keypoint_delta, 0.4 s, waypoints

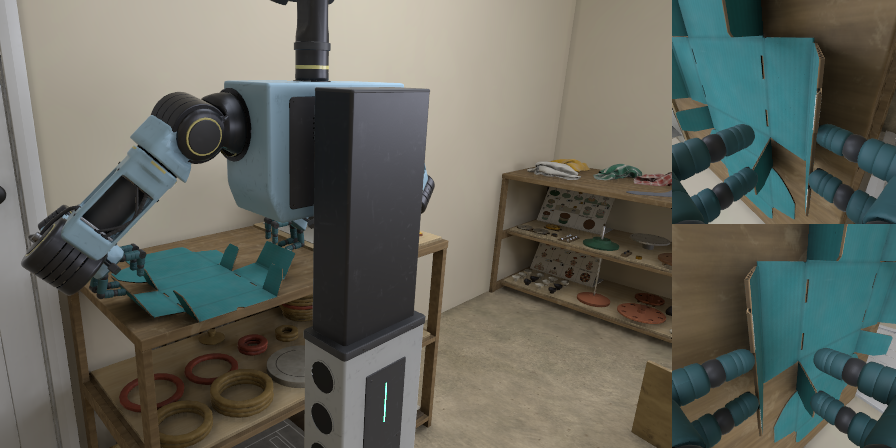R -164 486 1395, -54 77 -33, -56 -62 -54, 38, tips 19 -27 111, 19 28 112, -19 28 112, -19 -27 111. L -471 487 1121, 38 77 51, -60 63 -50, 40, tips 19 29 113, 19 -27 112, -19 -27 112, -19 26 111. Base. Camera 565, 1 28 96, 100 -2 0

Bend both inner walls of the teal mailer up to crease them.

R445478469499489460501470466t500499501i500501500m500501500r500499500 L537479551543481501528476492t500499499i500499500m500499500r500502502 B500500500
